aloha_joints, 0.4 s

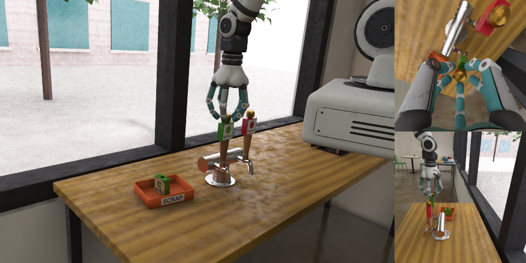R joints 21 19 128 0 32 -156, 440 -142 251, 0 0 -100, -72 70 0, 39, tips 0 -27 147, 26 -8 146, 17 22 146, -16 22 147, -26 -9 147. Torso joints 816. Base. Camera 86 707 464, 45 -85 -28, -87 -48 7
[0.358, 0.340, 2.234, -0.005, 0.567, -2.724, 0.25, 0.000, -0.027, 0.147, 0.026, -0.008, 0.146, 0.017, 0.022, 0.146, -0.016, 0.022, 0.147, -0.026, -0.009, 0.147, 0.816, 0.000, 0.000, 0.000]

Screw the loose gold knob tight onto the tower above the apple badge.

[0.360, 0.340, 2.233, -0.005, 0.567, -2.947, 0.24, 0.000, -0.026, 0.147, 0.025, -0.008, 0.146, 0.016, 0.021, 0.146, -0.015, 0.021, 0.147, -0.025, -0.008, 0.147, 0.816, 0.000, 0.000, 0.000]
